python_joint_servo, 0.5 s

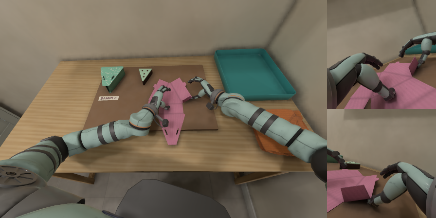R joints 60 33 -66 75 64 1 34, 602 39 43, 12 75 -64, 82 29 50, 65, tips 13 1 104, 18 79 105, 3 79 105. L joints 26 43 -46 118 -15 -60 118, 522 130 45, 62 -37 -69, -78 -23 -58, 65, tips 12 -1 102, 18 -79 105, 4 -79 106. Torso joints 215. Camera 150 22 526, 53 20 -82, 28 -96 -5
right.servo_j([1.055, 0.577, -1.146, 1.315, 1.122, 0.009, 0.590])
right.gripper.move(0.065)
right.move_thumb(0.013, 0.001, 0.104)
right.move_index(0.018, 0.079, 0.105)
right.move_middle(0.003, 0.079, 0.105)
left.servo_j([0.447, 0.759, -0.796, 2.055, -0.260, -1.052, 2.066])
left.gripper.move(0.065)
left.move_thumb(0.012, -0.001, 0.102)
left.move_index(0.018, -0.079, 0.105)
left.move_middle(0.004, -0.079, 0.106)
torso.move(0.215)

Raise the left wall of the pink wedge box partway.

right.servo_j([0.878, 0.434, -0.807, 1.453, 0.952, -0.332, 0.654])
right.gripper.move(0.066)
right.move_thumb(0.012, -0.001, 0.105)
right.move_index(0.018, 0.078, 0.106)
left.servo_j([0.443, 0.756, -0.800, 2.045, -0.278, -1.044, 2.070])
left.gripper.move(0.076)
left.move_thumb(0.006, 0.010, 0.100)
left.move_index(0.018, -0.078, 0.106)
